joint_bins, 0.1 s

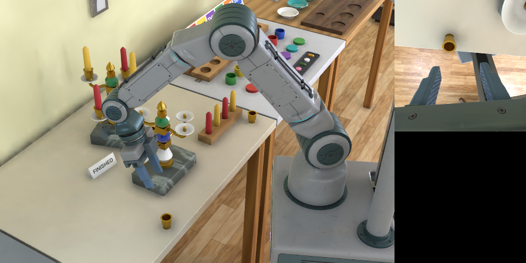R joints -14 32 -15 105 12 65 5, 483 35 153, -34 6 -94, -21 -98 1, 52. Torso joints 592. Base. Camera 233 1152 1153, 9 -79 -60, -99 -11 -1

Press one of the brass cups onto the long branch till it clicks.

125 129 128 137 135 115 138 120 128 128 128 128
